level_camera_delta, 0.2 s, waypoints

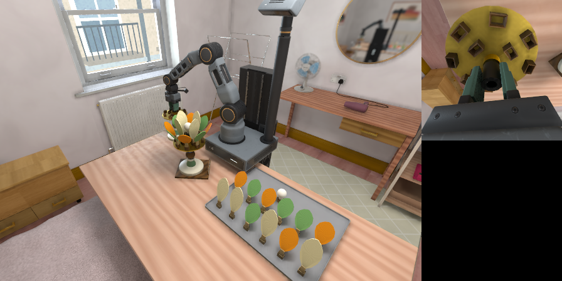R -248 551 1260, 0 100 0, 73 0 -68, 28. Base. Camera 1573, -1 54 84, 100 1 0

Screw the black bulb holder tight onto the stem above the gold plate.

R500500500500555499472 B500500500
